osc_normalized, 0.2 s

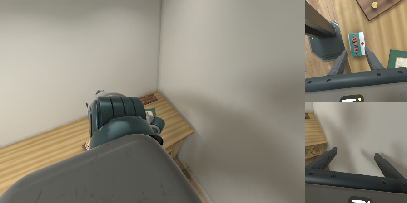R 529 -142 641, 60 57 -57, 79 -52 31, 128. L 157 362 93, -30 4 -95, 2 100 4, 58. Base. Head 66 46. Camera 86 74 849, 28 64 -72, 91 -41 0

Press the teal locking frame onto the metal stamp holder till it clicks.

[0.000, 0.000, 0.000, 0.000, 0.000, 0.000, -1.00, 0.125, -0.002, 0.133, -0.030, 0.036, 0.009, 0.10, 0.000, 0.000, 0.000, 0.000, 0.000]
